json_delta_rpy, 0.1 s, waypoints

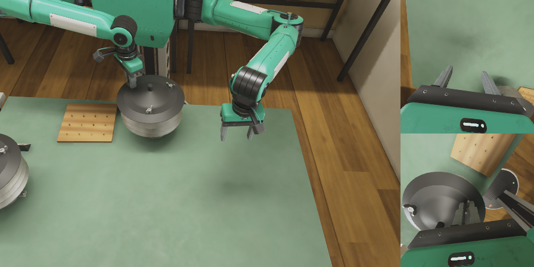R 444 63 201, -1 1 -100, -70 -71 0, 12. L 653 437 243, 0 1 -100, 22 -98 -1, 70. Camera 1215 336 945, -62 -1 -79, -11 99 8

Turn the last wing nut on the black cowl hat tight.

{"right": {"position": {"x": 0.2, "y": 1.1, "z": -0.9}, "rotation": {"roll": -0.1, "pitch": 0.2, "yaw": -23.3}, "grip": 0.00}, "left": {"position": {"x": 0.2, "y": 0.0, "z": -0.1}}}
